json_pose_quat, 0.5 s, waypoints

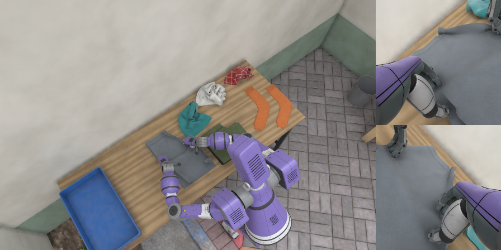R 602 78 18, 0 0 -100, 92 40 0, 44, tips 15 16 124, 21 75 126, 4 76 125, -13 76 121. L 595 288 17, -1 0 -100, -99 11 1, 45, tips 15 -15 125, 21 -74 125, 4 -75 125, -12 -76 122. Base. Camera -62 449 1983, 37 -21 -90, -58 -82 -5
{"right": {"position": [0.602, 0.078, 0.018], "rotation": [0.001, 0.548, 0.836, 0.002], "gripper": 0.044, "thumb": [0.015, 0.016, 0.124], "index": [0.021, 0.075, 0.126], "middle": [0.004, 0.076, 0.125], "ring": [-0.013, 0.076, 0.121]}, "left": {"position": [0.595, 0.288, 0.017], "rotation": [0.002, 0.666, -0.746, -0.002], "gripper": 0.045, "thumb": [0.015, -0.015, 0.125], "index": [0.021, -0.074, 0.125], "middle": [0.004, -0.075, 0.125], "ring": [-0.012, -0.076, 0.122]}, "base": [0.000, 0.000, 0.000]}

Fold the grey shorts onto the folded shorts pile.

{"right": {"position": [0.602, 0.077, 0.012], "rotation": [0.000, 0.549, 0.836, -0.001], "gripper": 0.000, "thumb": [0.018, 0.055, 0.114], "index": [0.021, 0.055, 0.121], "middle": [0.004, 0.064, 0.123], "ring": [-0.013, 0.067, 0.121]}, "left": {"position": [0.594, 0.289, 0.011], "rotation": [0.006, 0.666, -0.746, -0.007], "gripper": 0.000, "thumb": [0.017, -0.050, 0.116], "index": [0.020, -0.054, 0.121], "middle": [0.004, -0.063, 0.123], "ring": [-0.012, -0.065, 0.122]}}
